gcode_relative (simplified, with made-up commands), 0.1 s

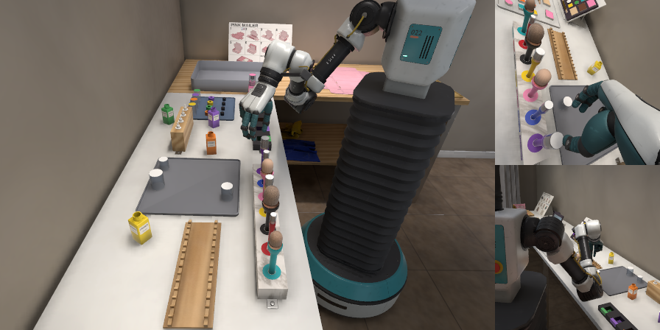R 469 -340 199, -2 0 -100, 99 -17 -2, 47, tips 15 16 125, 24 78 125, 6 78 125, -10 40 64, -22 39 59. Base. Camera 1169 5 620, -72 -39 -57, -49 87 3

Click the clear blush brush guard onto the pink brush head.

G91 G1 X17.3 Y-5.9 Z-10.5 A0.3 B0.3 C3.2 S47.7
M100 (ring) 0.0 0.0 1.5
